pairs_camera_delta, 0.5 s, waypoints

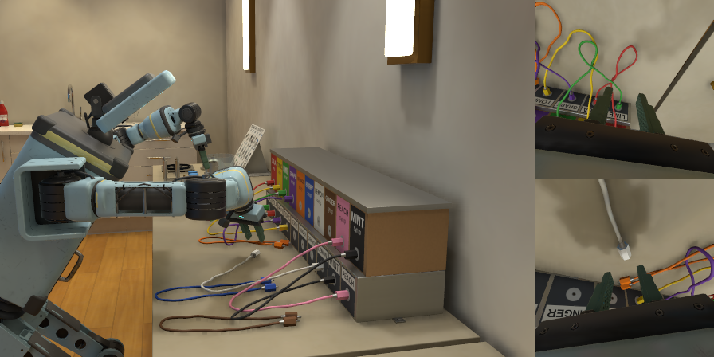R -40 180 1667, 26 77 58, -85 -9 51, 38. L -236 -52 2047, 26 94 23, -21 -18 96, 38. Base. Camera 557, -1 -98 -19

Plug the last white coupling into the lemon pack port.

R: position x=-1 y=+53 z=+15 rotation rx=-0.1 ry=-3.2 rz=-0.6 | L: position x=+0 y=+0 z=+0
